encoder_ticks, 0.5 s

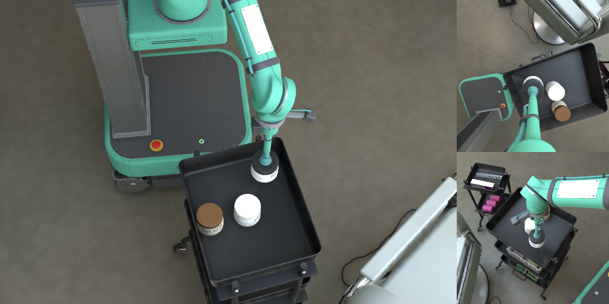R joints 72 27 14 80 -19 70 -91, 240 -569 818, 0 0 -100, 0 -100 0, 0. Torso joints 432. Camera 68 -1337 2291, 5 48 -88, 100 -10 0
2870,2352,2210,2955,1826,2842,1010,0,432

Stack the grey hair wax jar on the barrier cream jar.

2921,2443,2172,2850,1805,2906,938,0,432
